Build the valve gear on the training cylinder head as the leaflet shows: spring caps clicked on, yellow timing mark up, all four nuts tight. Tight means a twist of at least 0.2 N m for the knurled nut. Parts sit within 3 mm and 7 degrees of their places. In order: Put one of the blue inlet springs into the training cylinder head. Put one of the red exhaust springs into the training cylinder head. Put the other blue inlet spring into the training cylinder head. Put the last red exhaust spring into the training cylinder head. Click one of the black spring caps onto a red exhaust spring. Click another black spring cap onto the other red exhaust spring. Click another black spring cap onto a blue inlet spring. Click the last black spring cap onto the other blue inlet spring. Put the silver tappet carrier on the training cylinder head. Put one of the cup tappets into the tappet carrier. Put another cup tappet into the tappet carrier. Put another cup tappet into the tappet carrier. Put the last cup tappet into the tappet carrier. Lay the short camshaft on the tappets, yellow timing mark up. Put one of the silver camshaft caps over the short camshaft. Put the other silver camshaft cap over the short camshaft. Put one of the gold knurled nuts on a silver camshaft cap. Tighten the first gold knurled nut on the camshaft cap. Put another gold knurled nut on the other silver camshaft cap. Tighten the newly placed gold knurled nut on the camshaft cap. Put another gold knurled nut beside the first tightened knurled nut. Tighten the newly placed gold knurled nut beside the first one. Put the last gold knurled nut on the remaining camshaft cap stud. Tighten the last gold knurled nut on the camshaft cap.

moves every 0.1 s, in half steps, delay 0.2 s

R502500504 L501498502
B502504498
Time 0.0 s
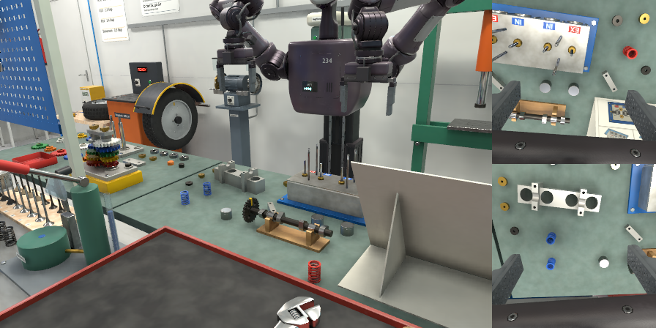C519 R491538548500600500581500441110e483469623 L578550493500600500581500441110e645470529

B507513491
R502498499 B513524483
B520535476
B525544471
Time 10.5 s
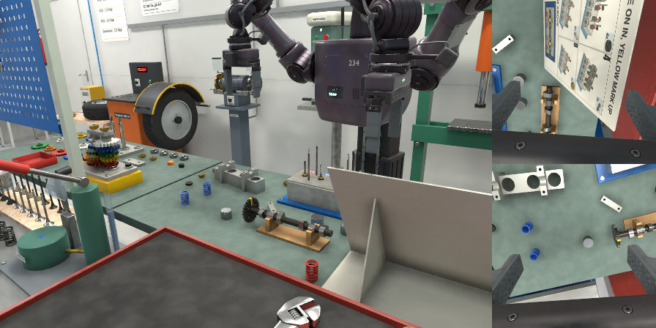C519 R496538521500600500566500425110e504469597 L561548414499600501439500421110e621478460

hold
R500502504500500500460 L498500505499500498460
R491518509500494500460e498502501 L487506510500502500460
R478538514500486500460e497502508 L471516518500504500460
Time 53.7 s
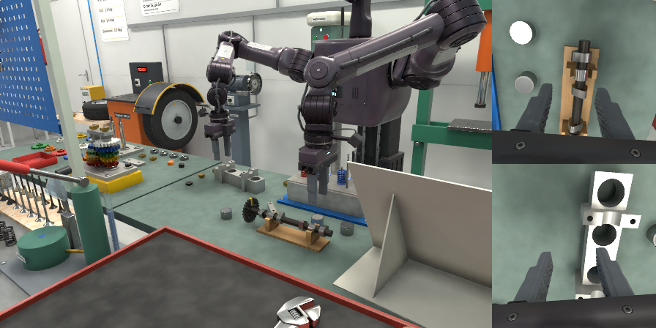C519 R475597558501600500562499578045e486503627 L539593454500600500438500422044e609495452

hold
hold
R504498498
R505498496
hold
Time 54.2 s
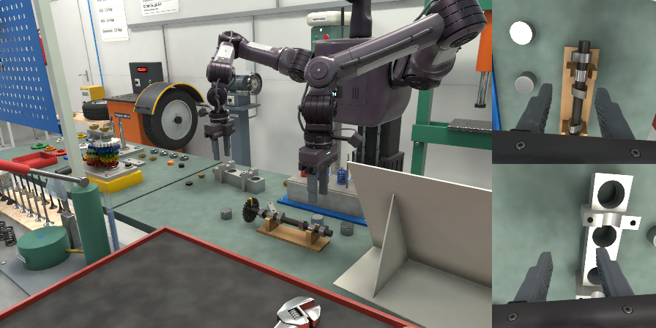C519 R474597558500600500562500578045e486503627 L539593454500600500438500422044e609495452

hold
hold
R503494501 L503494501
R503482501e499480494 L503482501e494486501
R503464501e499462494 L503466501e494470501
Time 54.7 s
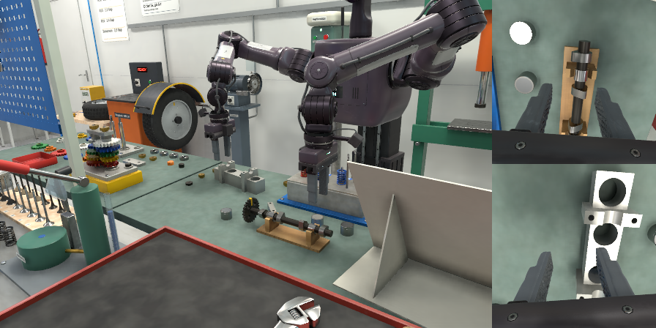C519 R475597557500600500562500578045e485503626 L539593454500600500438500422044e609495452

R504452500e499456494 L503454501e494460501
R505450502e498458496 L503450501e495458502
R503454501e498458495 L503452501e494460501
R501464502e496458491 L503464501e491464500
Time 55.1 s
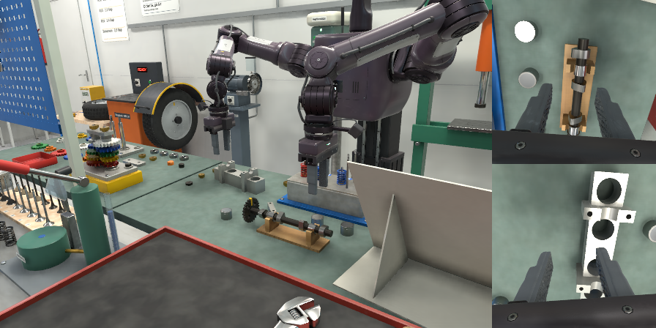C519 R475590557500600500562500578045e486497627 L539586454500600499438500422044e609489452

R503480501e496468491 L503480501e491476500
hold
R502498499
hold
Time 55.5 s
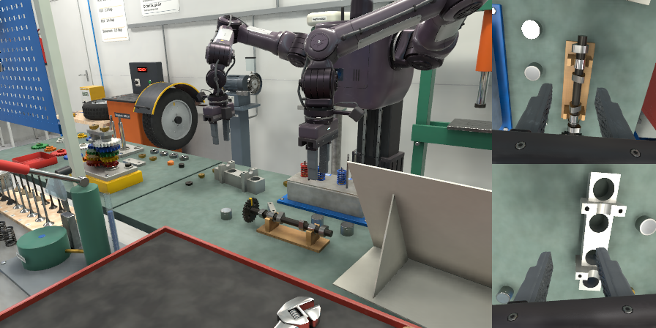C519 R475583557500600500562500578045e486489626 L539578454500600500438500422044e609481452

hold
hold
B497498507
B491491521
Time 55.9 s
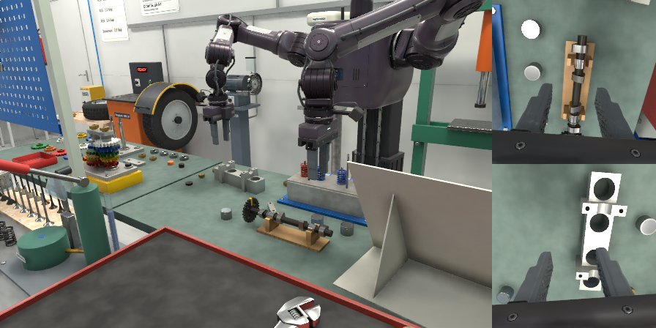C519 R475583557500600500562500578045e486488626 L539579454500600500438500422044e609481452

B484483538
L505496506 B479478549
B479478550
B483482540
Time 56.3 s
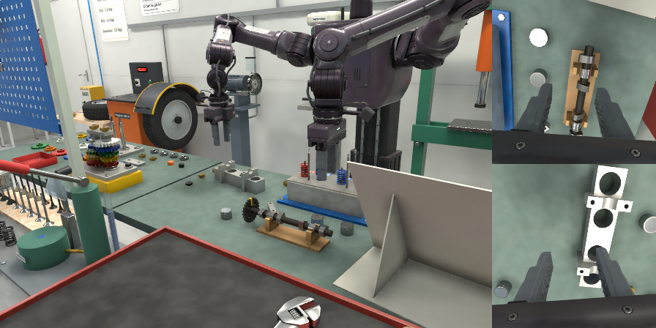C519 R476583553500600500557499582045e483489624 L547579455500600500443500418044e617481458

B490490523
hold
hold
hold
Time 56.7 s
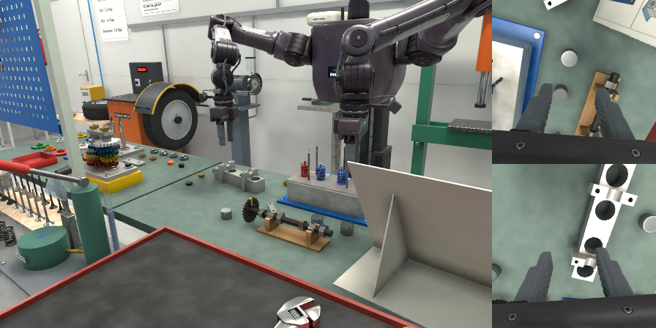C519 R480582551500600500547500588045e477488620 L562578462500600499453499412044e630481471

hold
hold
L503494507500500500500
hold
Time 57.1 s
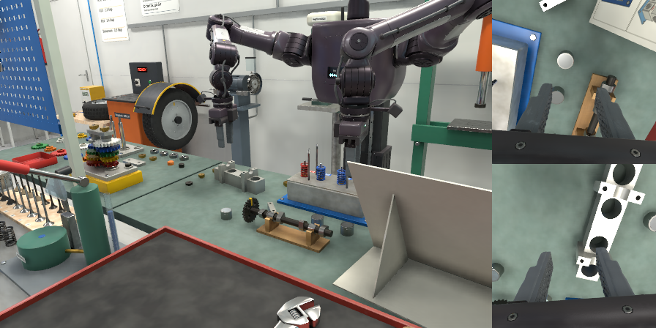C519 R479583549501600501547499588045e477488619 L561579459500600500453500412044e630481470

hold
hold
hold
R495504504 L518504505
